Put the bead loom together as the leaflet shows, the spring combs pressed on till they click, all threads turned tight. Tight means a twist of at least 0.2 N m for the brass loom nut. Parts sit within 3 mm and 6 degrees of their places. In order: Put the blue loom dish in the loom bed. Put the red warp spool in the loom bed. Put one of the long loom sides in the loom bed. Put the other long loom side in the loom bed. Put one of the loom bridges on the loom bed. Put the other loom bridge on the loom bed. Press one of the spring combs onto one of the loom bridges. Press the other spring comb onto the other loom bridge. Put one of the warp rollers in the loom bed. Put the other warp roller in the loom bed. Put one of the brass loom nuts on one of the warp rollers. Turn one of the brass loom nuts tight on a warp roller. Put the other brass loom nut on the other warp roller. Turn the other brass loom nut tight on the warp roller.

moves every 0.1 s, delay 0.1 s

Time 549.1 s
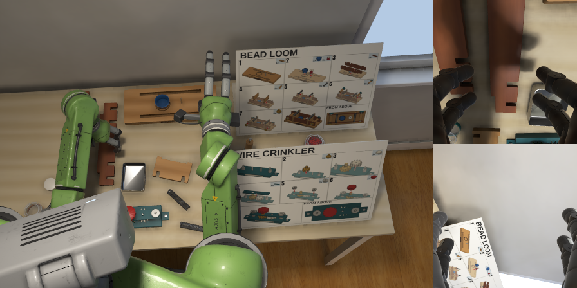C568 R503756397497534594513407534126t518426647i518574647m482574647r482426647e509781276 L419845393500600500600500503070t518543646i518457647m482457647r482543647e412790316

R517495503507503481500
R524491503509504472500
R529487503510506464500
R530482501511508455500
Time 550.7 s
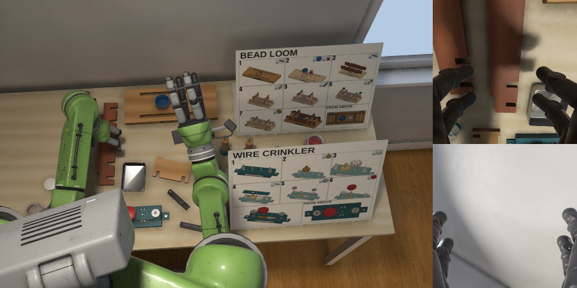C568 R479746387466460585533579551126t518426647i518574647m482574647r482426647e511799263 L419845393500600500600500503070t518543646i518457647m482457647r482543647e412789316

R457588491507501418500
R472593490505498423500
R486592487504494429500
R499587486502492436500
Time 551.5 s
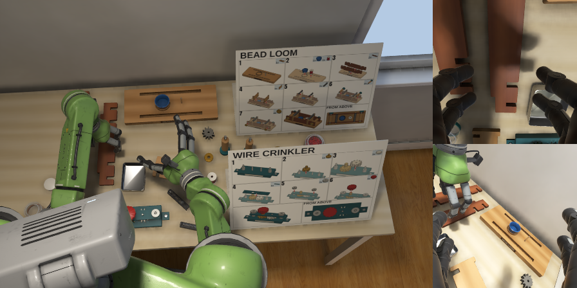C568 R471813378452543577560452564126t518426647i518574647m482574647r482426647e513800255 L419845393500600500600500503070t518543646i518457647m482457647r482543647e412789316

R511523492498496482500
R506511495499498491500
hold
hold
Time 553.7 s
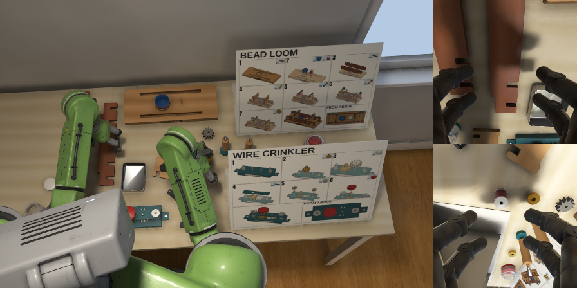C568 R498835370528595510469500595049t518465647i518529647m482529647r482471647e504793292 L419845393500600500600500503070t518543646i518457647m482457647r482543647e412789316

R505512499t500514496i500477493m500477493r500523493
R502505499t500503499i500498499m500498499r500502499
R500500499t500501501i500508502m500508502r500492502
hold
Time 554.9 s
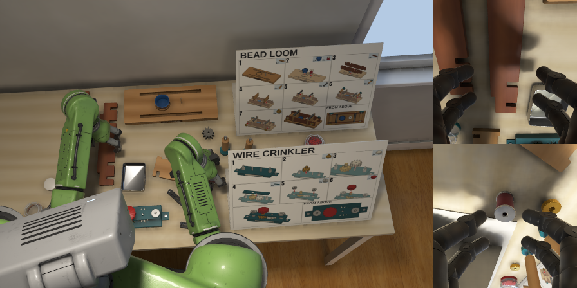C568 R503852371530595509468501595040t518472647i518528647m482528647r482472647e505799292 L419845393500600500600500503070t518543646i518457647m482457647r482543647e412789316

R504510500
R502505499
hold
hold
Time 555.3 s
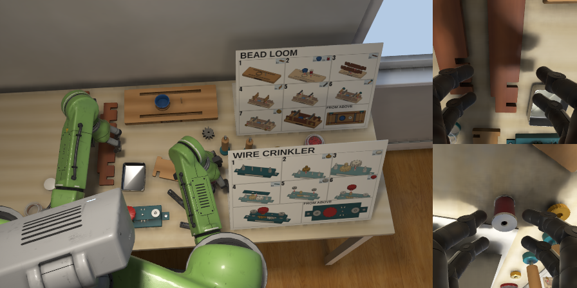C568 R505856372530595509468501595040t518472647i518528647m482528647r482472647e506799291 L419845393500600500600500503070t518543646i518457647m482457647r482543647e412789316

Rt500503500i500497500m500497500r500503500
R500499500t500508500i500491500m500491500r500509500
Rt500512500i500488500m500488500r500512500
Rt500503499i500496499m500496499r500504499
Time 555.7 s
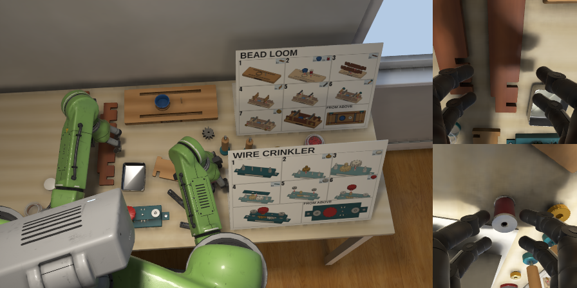C568 R504856372530595510468500595024t518480647i518520647m482520647r482479647e506799291 L419845393500600500600500503070t518543646i518457647m482457647r482543647e412789316

Rt500509497i500487496m500487496r500513496
Rt500514495i500480492m500481492r500519492
Rt500516494i500478491m500479491r500520491
Rt500516494i500477491m500486494r500514494
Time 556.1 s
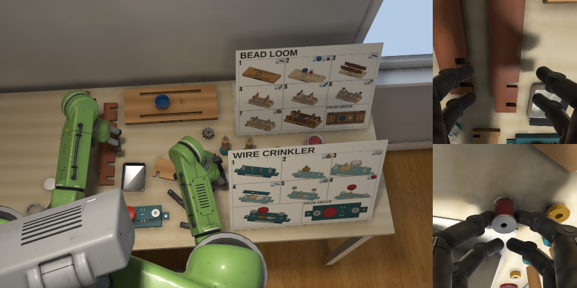C568 R504856372530595510468500595008t518488644i518511644m482506642r482494642e506799291 L419845393500600500600500503070t518543646i518457647m482457647r482543647e412789316

Rt500512495i500482492m500488495r500512495
Rt500505499i500491497m500494498r500507498
Rt500501500i500499500m500498500r500503500
Rt500498501i500502501m500501501r500499501
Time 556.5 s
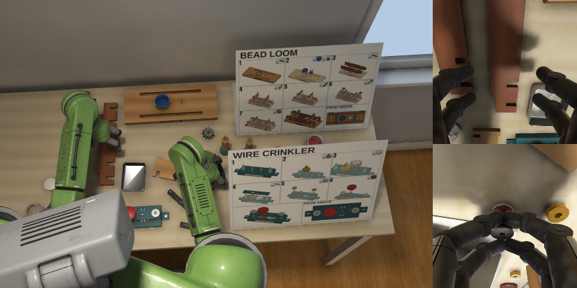C568 R504856372530595510468500595000t519492643i518505642m482506643r482494642e506799291 L419845393500600500600500503070t518543646i518457647m482457647r482543647e412789316

Rt500494501i500507502m500505501r500494502
R500502499500500501500t500487503i500515504m500514503r500485504
Rt500483503i500520504m500519503r500480504
Rt500487501i500516502m500516502r500479504
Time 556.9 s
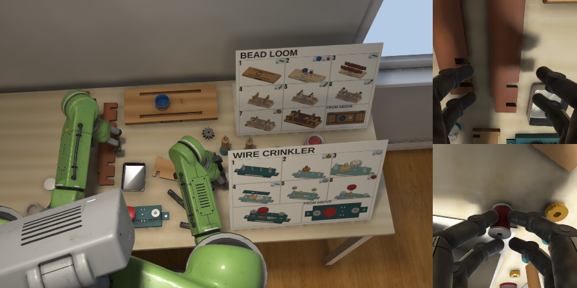C568 R504855372529595510468500595023t519479646i518518646m482519646r482486644e506799292 L419845393500600500600500503070t518543646i518457647m482457647r482543647e412789316

R500503497t500493500i500510501r500481503
R500502498r500487502
Rr500496500
Rr500502500
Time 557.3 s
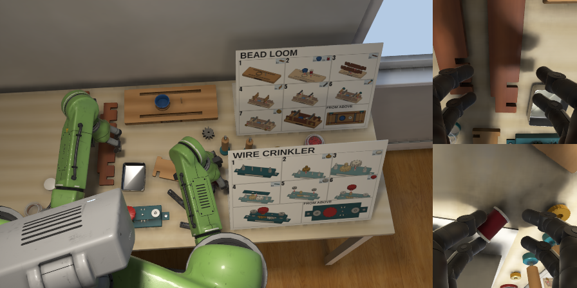C568 R504856372529595510468500595040t519472646i518528647m482528646r482467647e506799291 L419845393500600500600500503070t518543646i518457647m482457647r482543647e412789316

Rr500504500
Rr500504500
hold
hold
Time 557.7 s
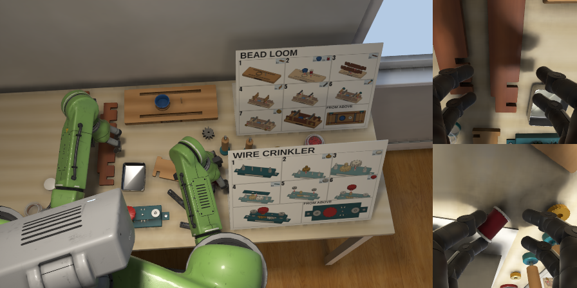C568 R504856372529595510468500595040t519472646i518528647m482528646r482471647e506799291 L419845393500600500600500503070t518543646i518457647m482457647r482543647e412789316

hold
hold
R500498499
R497489498
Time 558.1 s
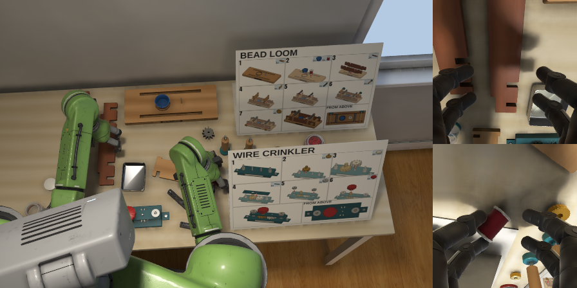C568 R504856372529595510468500595040t519472646i518528647m482528646r482472647e506799291 L419845393500600500600500503070t518543646i518457647m482457647r482543647e412789316

R493479497e499497501
R492473496e498496502
R492472496
R492472497
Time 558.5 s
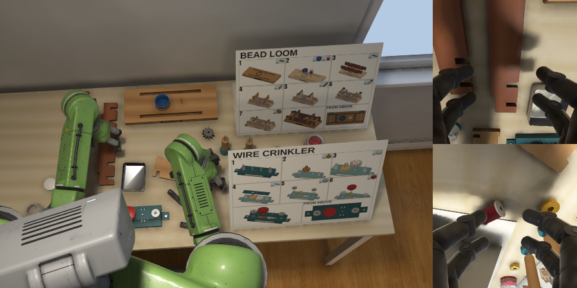C568 R501846371529595510468500595040t519472646i518528647m482528646r482472647e505797291 L419845393500600500600500503070t518543646i518457647m482457647r482543647e412789316

R492475497
R496484497
hold
R500499499
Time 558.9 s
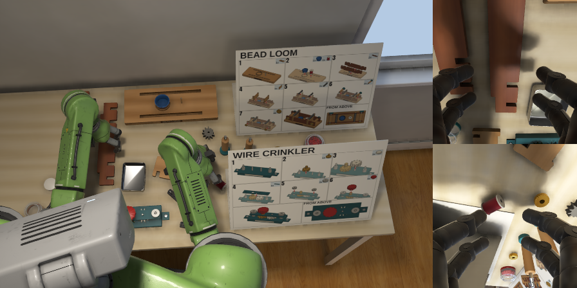C568 R499840370529595510468500595040t519472646i518528647m482528646r482472647e505795292 L419845393500600500600500503070t518543646i518457647m482457647r482543647e412789316

hold
R500500499500501500500
R502502498500507499500
R505503497500514499500
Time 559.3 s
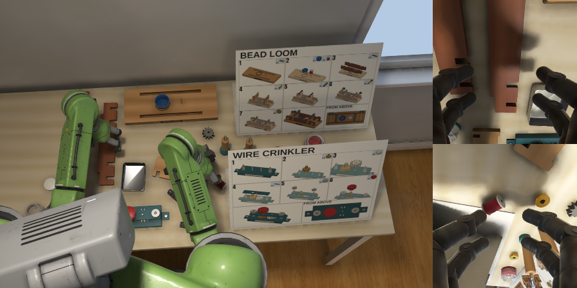C568 R500840370530595508472500596040t519472646i518528647m482528646r482472647e505794292 L419845393500600500600500503070t518543646i518457647m482457647r482543647e412789316

R507505496500521498500
R509507495500525498500
R510507495500527498500
R510507495500528498500
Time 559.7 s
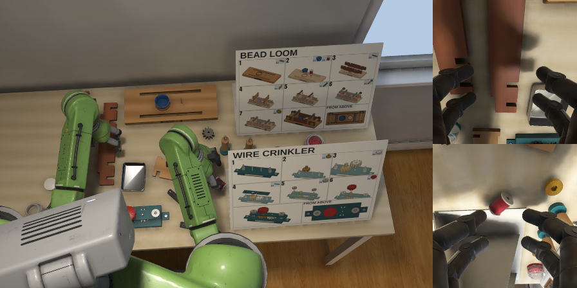C568 R503843368533594498505501600040t519472646i518528647m482528646r482472647e504792296 L419845393500600500600500503070t518543646i518457647m482457647r482543647e412789316

R510507495500528498500
R510507494500527498500
R510506495500527498500
R510507495500527498500
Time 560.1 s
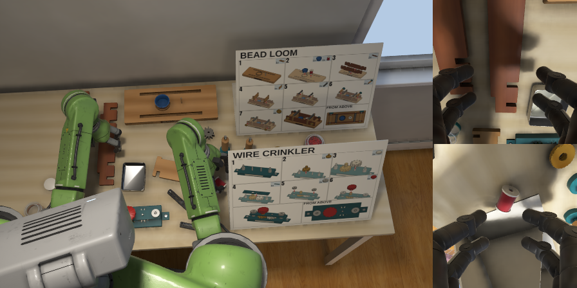C568 R507846366532593484543500590040t519472646i518528647m482528646r482472647e504788301 L419845393500600500600500503070t518543646i518457647m482457647r482543647e412789316

R509506496500524499500
R507504496500519499500
R504502497500510499500
hold
